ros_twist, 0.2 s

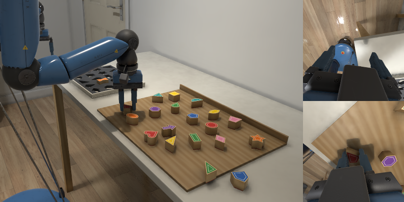R 344 -254 35, 0 0 -100, 82 -57 0, 30. L 355 447 68, 0 0 -100, 87 -50 0, 94. Base. Camera -227 -974 462, 63 66 -41, 73 -68 2

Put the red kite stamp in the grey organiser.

right_twist: {linear: {x: 0.000, y: 0.000, z: 0.090}, angular: {x: 0.00, y: 0.00, z: 0.00}}
right_gripper: {position: 0.028}
left_twist: {linear: {x: 0.000, y: 0.000, z: 0.000}, angular: {x: 0.00, y: 0.00, z: 0.00}}
left_gripper: {position: 0.094}
cmd_vel: {linear: {x: 0.000, y: 0.000}, angular: {z: 0.00}}
